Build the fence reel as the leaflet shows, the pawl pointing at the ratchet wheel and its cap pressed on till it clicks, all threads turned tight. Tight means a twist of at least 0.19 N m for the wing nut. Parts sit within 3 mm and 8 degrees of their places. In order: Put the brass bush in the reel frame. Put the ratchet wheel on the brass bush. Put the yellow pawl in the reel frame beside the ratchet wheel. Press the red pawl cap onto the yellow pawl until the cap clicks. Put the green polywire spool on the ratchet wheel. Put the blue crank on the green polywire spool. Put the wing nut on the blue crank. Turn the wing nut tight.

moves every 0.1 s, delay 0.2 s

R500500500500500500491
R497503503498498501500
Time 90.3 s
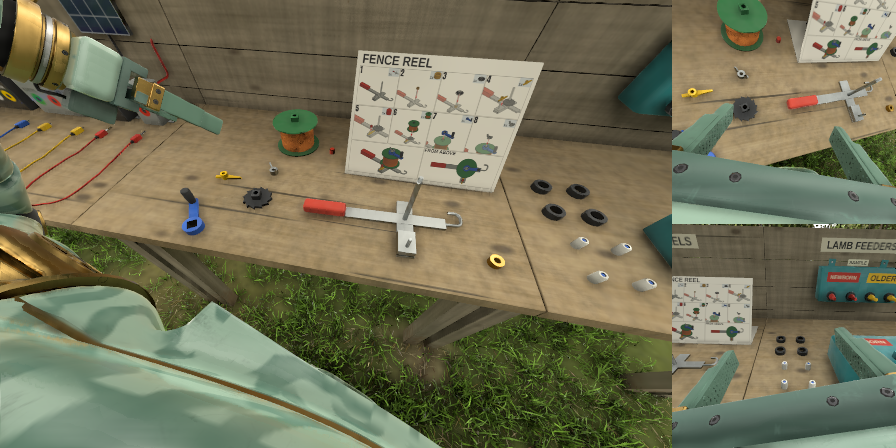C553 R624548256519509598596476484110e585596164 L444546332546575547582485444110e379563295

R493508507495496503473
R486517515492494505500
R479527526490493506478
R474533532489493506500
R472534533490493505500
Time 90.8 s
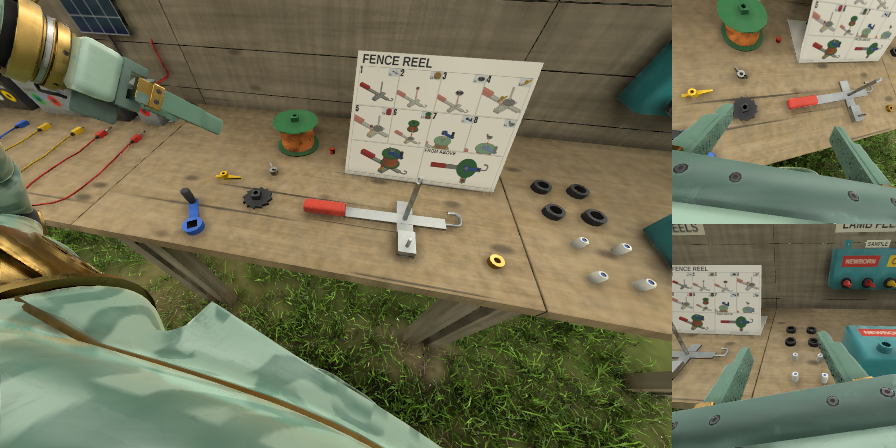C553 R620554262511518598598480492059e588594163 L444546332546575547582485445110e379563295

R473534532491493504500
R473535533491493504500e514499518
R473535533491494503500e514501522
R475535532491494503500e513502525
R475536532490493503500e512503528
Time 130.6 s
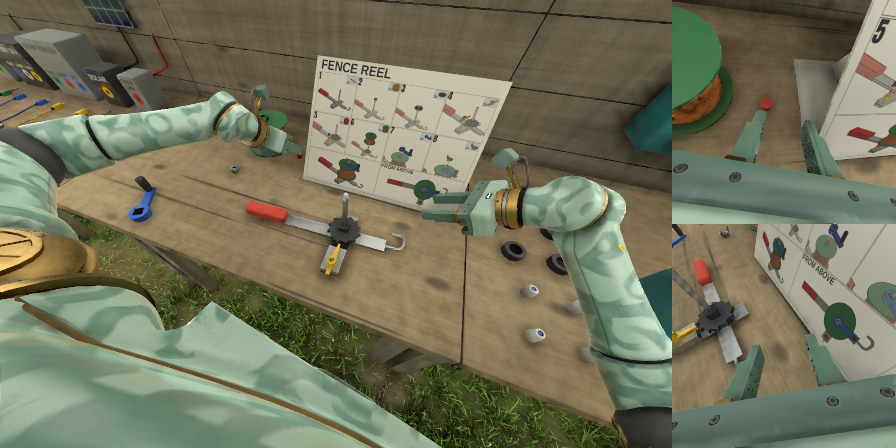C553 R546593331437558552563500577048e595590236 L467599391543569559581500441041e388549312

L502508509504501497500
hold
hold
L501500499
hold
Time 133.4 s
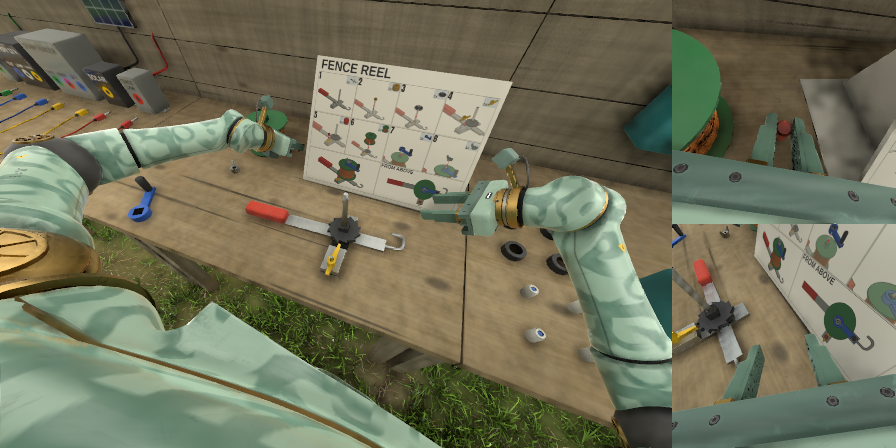C553 R546593331437558552563500577048e595589236 L470605402553560561575500434017e393554316

L506474472500519500500
L508476469500519500500
L509477467500519499500
L509480465500519500500
L510482463500519500500
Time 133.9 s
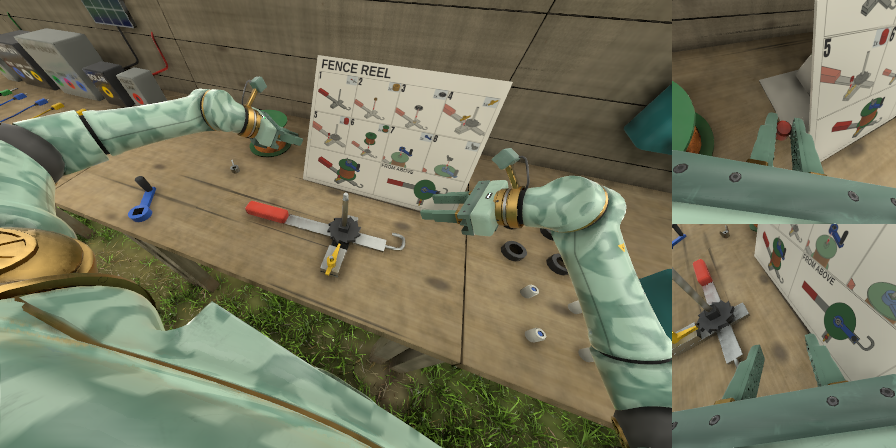C553 R546593331437558552563500577048e595589236 L473592389569560541551500414017e387547312

L513484462500518500500
L514487460500518500500
L515490457499519500500
L516493455499519500500
L517497453500519500500
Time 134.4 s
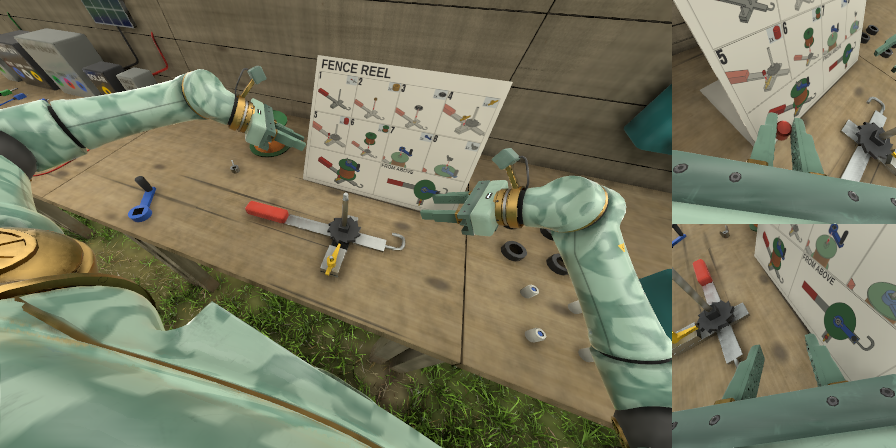C553 R546593331437558552563500577048e595589236 L479583369579559516519501402017e384544309

L518500450500518501500
L518503448500517501500
L518507447500517500500
L516510447499516500500
L515512447499514500500
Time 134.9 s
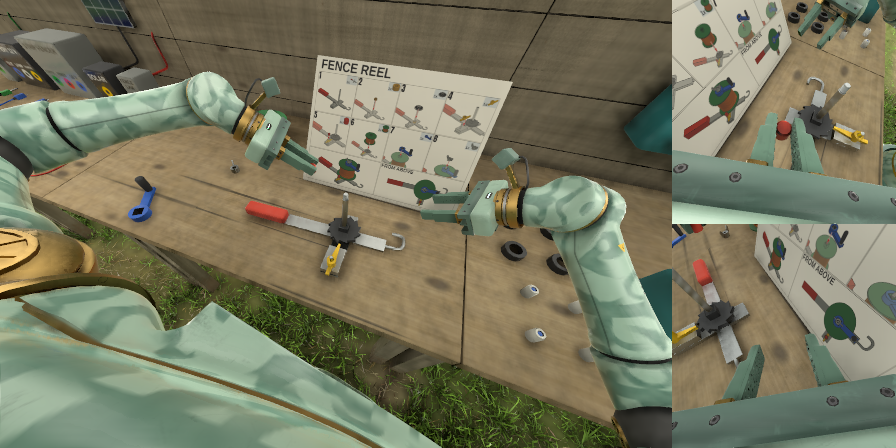C553 R546593331437558552563500577048e595589236 L488581343579560488485501401017e384544309

L513515449500513500500
L511517450500513501500e507506506
L508519453500514501500
L506521459500514500500
L503518473500511500500
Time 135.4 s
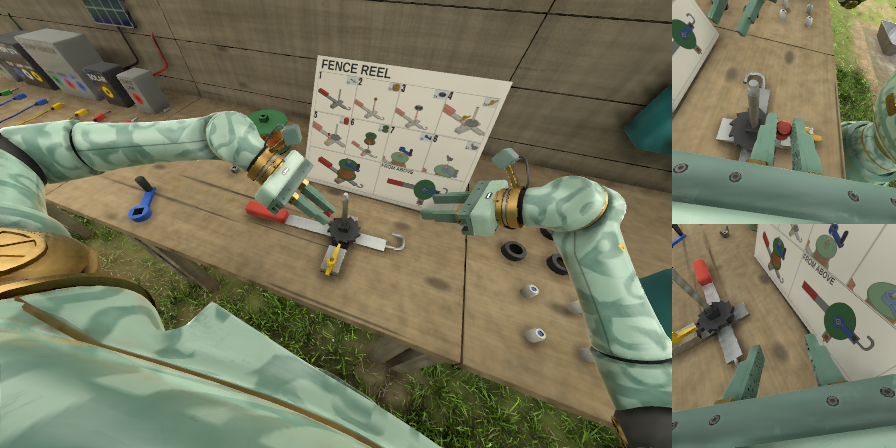C553 R546593331437558552563500577048e595589236 L495587318574560469462500408017e386547311

L501512487500508500500
L499506495
L499502498500502500500
hold
hold
